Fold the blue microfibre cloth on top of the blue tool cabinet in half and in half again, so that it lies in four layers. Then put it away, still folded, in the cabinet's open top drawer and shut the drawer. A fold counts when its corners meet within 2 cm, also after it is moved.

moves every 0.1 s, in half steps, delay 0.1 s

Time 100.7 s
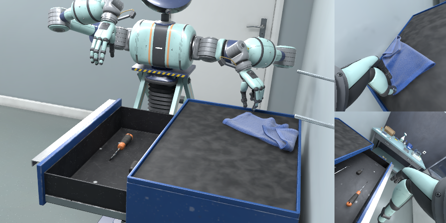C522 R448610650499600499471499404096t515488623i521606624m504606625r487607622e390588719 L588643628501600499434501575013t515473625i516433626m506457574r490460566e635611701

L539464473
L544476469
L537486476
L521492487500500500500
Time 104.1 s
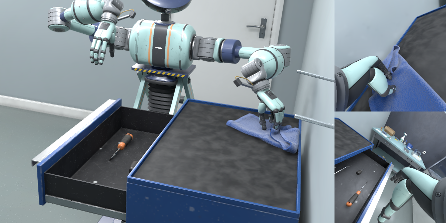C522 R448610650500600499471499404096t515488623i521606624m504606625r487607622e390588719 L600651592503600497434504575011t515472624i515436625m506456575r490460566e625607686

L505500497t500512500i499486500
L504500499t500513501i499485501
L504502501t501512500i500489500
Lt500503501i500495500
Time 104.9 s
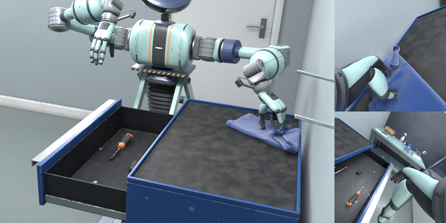C522 R448610650500600499471499404096t515488623i521606624m504606625r487607622e390588719 L600651591503600497434504575020t515476624i515426625m506457573r490460565e625607686

Lt500493499i500506499m500500497r500500497
Lt500497500i500502500m500500497r500500497
Lt500500501i499500500m500500497r500500497
Lm500500497r500499498
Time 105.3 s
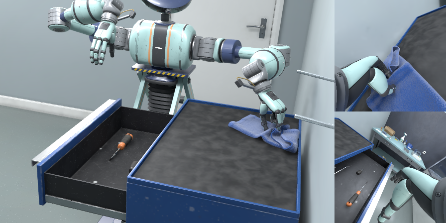C522 R448610650500600499471499404096t515488623i521606624m504606625r487607622e390588719 L601651591503600497434504575009t516468623i516433624m506457569r490460561e625607686

Li500499501
L504500501t500504501i500498501m500500501r500499501
L504500499t500505501m500501503r500500504
L504500499t499510501i499495501m500500507r500501506
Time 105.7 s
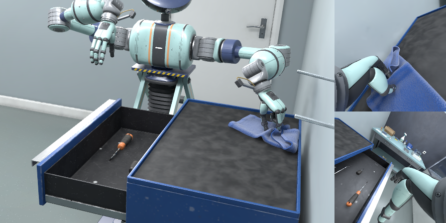C522 R448610650500600499471499404096t515488623i521606624m504606625r487607622e390588719 L601651591503600497434505575010t516469624i516432625m506457567r490459560e625607686

L504502499t499505500i499499500r500501505
L506502499t499509500i499496500m500499504
L506502499t500505500i499500500
L506502499t500508500i500496500
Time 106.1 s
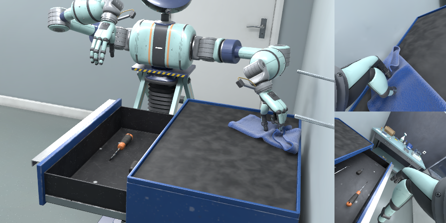C522 R448610650500600499471499404096t515488623i521606624m504606625r487607622e390588719 L601651590503600497434504575017t515475624i515429625m506457573r490460566e625607686

L504502499
L504502499t500509501i500494500
L504502499t500507501
L504502499t500510500i500493500
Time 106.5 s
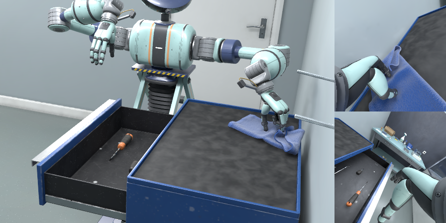C522 R448610650500600499471499404096t515488623i521606624m504606625r487607622e390588719 L602651589503600497434504575025t515481624i515425625m506457574r490460566e624607685

L504502499t500507500i500495500
L507502497t500510500i500493500
Lt500512500i500490500
L504502501t500514499i501487499
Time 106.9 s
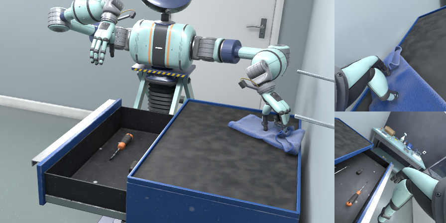C522 R448610650500600499471499404096t515488623i521606624m504606625r487607622e390588719 L603651588503600497434504575036t515488624i515419625m506457574r490460566e624607685

Lt500517498i501485498
Lt501517498i501485498
L499502504t500513498
hold
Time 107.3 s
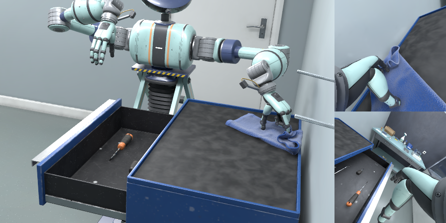C522 R448610650500600499471499404096t515488623i521606624m504606625r487607622e390588719 L604651587503600497434504575060t515504623i516402624m506457574r490460566e624607685

Lt500503500i499503501
Lt500493502i499510502
Lt500485503i499515503m500500498r500500498
Lt500481503i500516502m500500497r500500497
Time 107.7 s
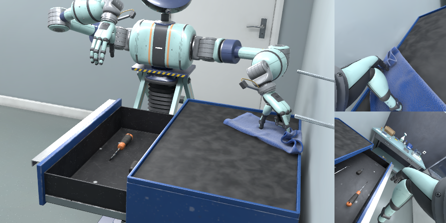C522 R448610650500600499471499404096t515488623i521606624m504606625r487607622e390588719 L604651587503600497434504575066t515510623i515401624m506457574r490460566e624607685

Lt501483502i501512501m500500497
Lm500500497r500500497
Lt501494500i500502500m500500497r500500497
Li500499499m500500497
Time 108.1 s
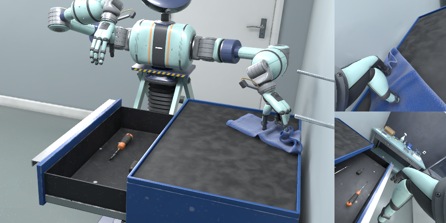C522 R448610650500600499471499404096t515488623i521606624m504606625r487607622e390588719 L604651588503600497434504575043t515494625i516417626m506457571r490460563e624607685

Lt501499499m500500497r500499497
Lm500499498r500499499
Lt501498500m500499500r500499500
L502502502500500500500t501497500i500501500m500500502r500500502
L502504502502500502500m500501503r500500503
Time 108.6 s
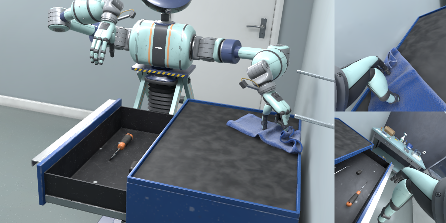C522 R448610650500600499471499404096t515488623i521606624m504606625r487607622e390588719 L604651588503600497434504575043t515494624i516416625m506456567r490459559e624607685

L502504502501500504500m500501503
L502504502502500502500m500500503r500500502
Lr500500502
Lt500498500
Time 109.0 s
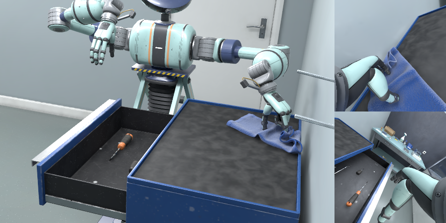C522 R448610650500600499471499404096t515488623i521606624m504606625r487607622e390588719 L604651588501600498434502575042t515493624i515416625m506457570r490459562e624607685

Lm500500501
hold
Lm500500501r500501501
Li499500500
Lt501500500i500498500m500500501
Lt501502500i500496500m500500501r500500501
Lt501504500i500494500m500500502
Lr500500501
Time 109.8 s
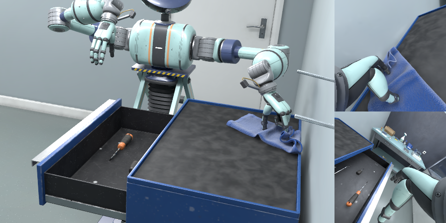C522 R448610650500600499471499404096t515488623i521606624m504606625r487607622e390588719 L604651588501600499434502575043t515493624i515414625m506456573r490460565e624607685

Lt501504500i500496500
L502504502t500499500i500502500
Lt500495500i500504500m500500499
Lt501488500i501511500m500500497r500499498
Lt501481499i501517499r500500497
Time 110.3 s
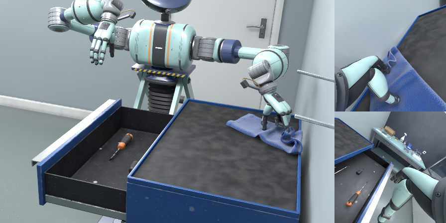C522 R448610650500600499471499404096t515488623i521606624m504606625r487607622e390588719 L604651588501600499434502575046t515495624i515411625m506456574r490460566e624607684

Lt501480499i501518499m500500497
Lt501482498i501516498m500500497r500500497
Lm500500497r500500497
Lt500494499i500505499m500500497
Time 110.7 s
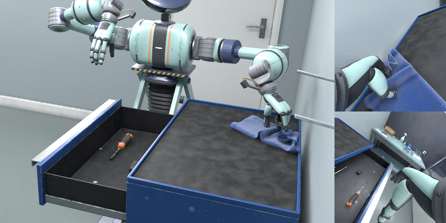C522 R448610650500600499471499404096t515488623i521606624m504606625r487607622e390588719 L604652587501600499434502575018t515476623i516430625m506456570r490460563e624607684

L501504504t500498500i500502500r500500498
Lt500502501i499499501m500500501r500500501
Lt500507501i499495501m500500502r500500504
L502504502t500509502i499493501m500499504r500500506
Lt499510502m500499504
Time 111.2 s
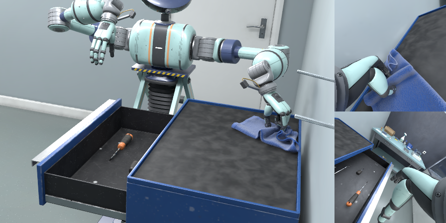C522 R448610650500600499471499404096t515488623i521606624m504606625r487607622e390588719 L604652588501600498434502575013t515472623i516432625m506456569r490460562e624607685

Lt500509502i500495501m500500502
L501506504t500508501i500496501m500500502
L501506504
Lt500499500i499501500m500500502
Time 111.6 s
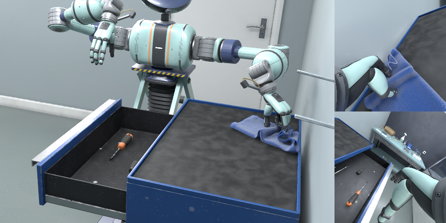C522 R448610650500600499471499404096t515488623i521606624m504606625r487607622e390588719 L604651587501600498434502575024t515480625i515425626m506456573r490460566e624607684

Lt500497500i500503500
L502504502t501490498i501509498m500500499r500500499
Lt502484497i502516497m500500497r500500497
Lt502482496i502517496
Lt501486497i501513497m500500497r500500497
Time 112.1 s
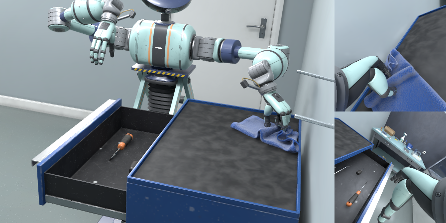C522 R448610650500600499471499404096t515488623i521606624m504606625r487607622e390588719 L604652587501600499434502575013t515473623i516432624m506456572r490460565e624607684

L501502504t501490497i501510497m500500497r500500497
Lt500491498m500500497
L501504504t500491498i501510498m500500497r500500497
Li501510497m500500497r500499497
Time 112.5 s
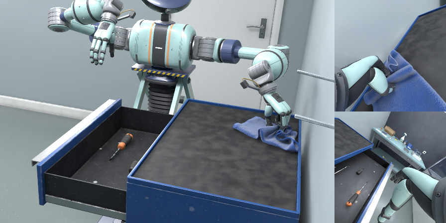C522 R448610650500600499471499404096t515488623i521606624m504606625r487607622e390588719 L604652587501600498434502575002t516465622i516439623m506456569r490460561e624607685

Lt500490497i501511497m500500497
Lt501489497i502512496m500500497r500499497
Lm500500497
Lm500499498r500499498
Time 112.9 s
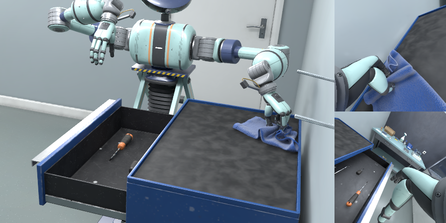C522 R448610650500600499471499404096t515488623i521606624m504606625r487607622e390588719 L604652587501600498434502575002t516464622i516439624m506456565r490459558e624607685

hold
L502506502i501513496r500499499
hold
hold
Lt501489496
Li502513496
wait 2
L501480504
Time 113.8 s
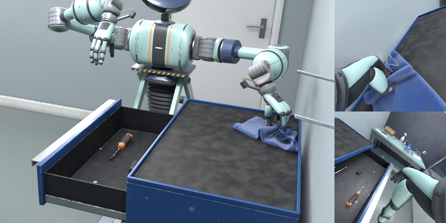C522 R448610650500600499471499404096t515488623i521606624m504606625r487607622e390588719 L603652587501600498434502575002t516464622i516439624m506455563r490457555e624608684

L501458506
L499442506t501488497i502513496
L497436508
L494432511500498500500t501488496
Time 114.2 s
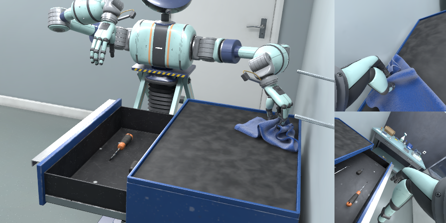C522 R449610650499600499471499404096t515488623i521606624m504606625r487607622e390588719 L603642588501600499434502575001t515463623i516439624m506455563r490457555e623605684

L492430513500496500500t501487495i502515495
L485430518502492500500
L475424524502486500500e461462471
L468424529502482502500e458458472
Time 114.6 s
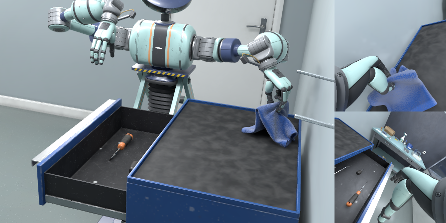C522 R449610650499600499471499404096t515488623i521606624m504606625r487607622e390588719 L601629590501600499431501573001t515463623i516440625m506455563r490457555e622602683

L465426534500480502500t502487496e458460472
L460440542500478500500e458466472
L455454547502474500500e458470474
L452468550502470500500t502486495e458468476
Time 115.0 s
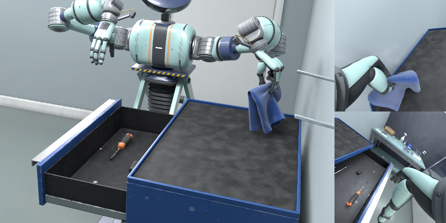C522 R449610650499600499471499404096t515488623i521606624m504606625r487607622e390588719 L591614599500600500419500559001t514464623i516440625m506455563r490457555e616593681

L452480552500468500500e461466481
L450488554500468500500e458454486
L450492552500470500500e454438494
L457494549500474500500e454436498
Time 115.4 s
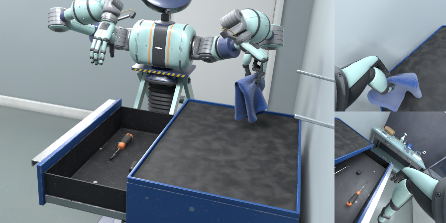C522 R448611650499600499471499404096t515488623i521606624m504606625r487607622e390588719 L582612608500600500409500541001t513463623i516440625m506455563r490457555e613587681

L466494541500478500500e458446498
L483498525e465470492
L496498509502496500500
L502500502
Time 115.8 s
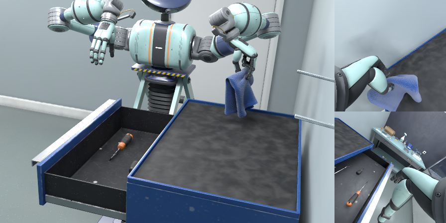C522 R448611650500600499471499404096t515488623i521606624m504606625r487607622e390588719 L576611614500600500404500530001t512463623i516440624m506455563r490457555e608576684

hold
hold
hold
hold
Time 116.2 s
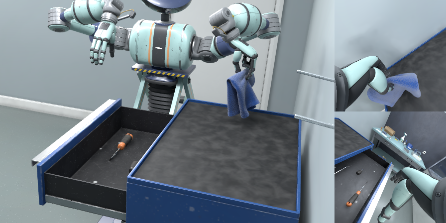C522 R448610650500600499471499404096t515488623i521606624m504606625r487607622e390588719 L576611614500600500404500530001t512463623i516440624m506455563r490457555e608576683

hold
hold
hold
hold
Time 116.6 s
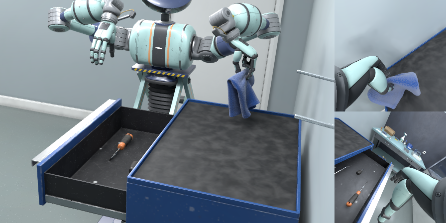C522 R449610650499600499471499404096t515488623i521606624m504606625r487607622e390588719 L576611614500600500404500530001t512463623i516440624m506455563r490457555e608576683

hold
hold
hold
hold
